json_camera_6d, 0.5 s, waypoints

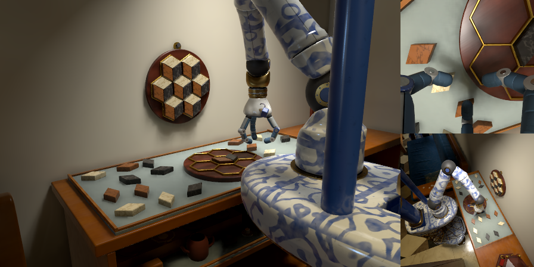R 187 28 1089, 3 97 25, -90 -8 42, 47, tips 0 -31 133, 27 16 132, -27 16 133. Base. Camera 374, -3 -97 -25
{"arm": {"position": [0.187, 0.028, 1.089], "rotation": [-0.430, 0.232, -0.872, -0.902, -0.083, 0.423], "gripper": 0.047, "thumb": [0.000, -0.031, 0.133], "index": [0.027, 0.016, 0.132], "middle": [-0.027, 0.016, 0.133]}, "base": [0.000, 0.000, 0.000]}

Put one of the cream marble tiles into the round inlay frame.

{"arm": {"position": [0.237, 0.033, 1.124], "rotation": [-0.678, 0.205, -0.706, -0.735, -0.155, 0.661], "gripper": 0.047, "thumb": [0.000, -0.031, 0.133], "index": [0.027, 0.015, 0.132], "middle": [-0.027, 0.016, 0.133]}, "base": [0.000, 0.000, 0.000]}
